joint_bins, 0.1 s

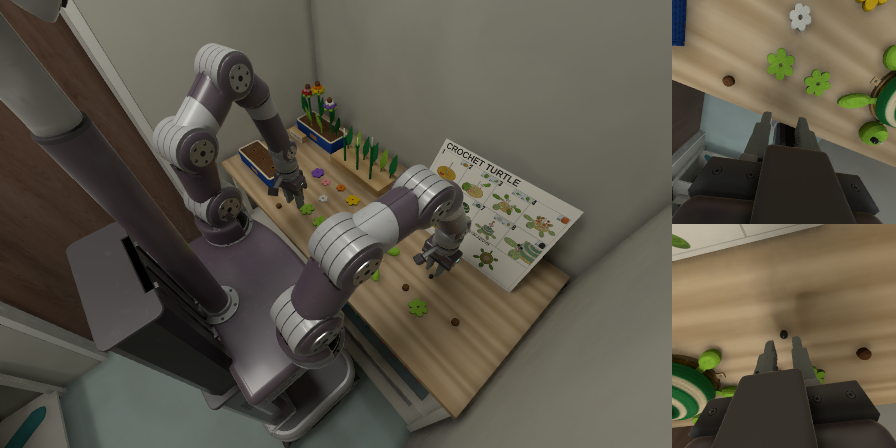R joints 3 35 40 74 0 31 -4, 485 -212 55, 1 0 -100, 1 -100 0, 24. L joints 14 2 44 120 1 14 -1, 300 249 121, 1 0 -100, 25 -97 0, 36. Torso joints 751. Base. Camera -7 -387 876, 36 49 -79, 77 -64 -4

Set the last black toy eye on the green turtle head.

128 129 128 127 128 127 128 65 128 128 128 128 128 128 128 98 128 128 128 128
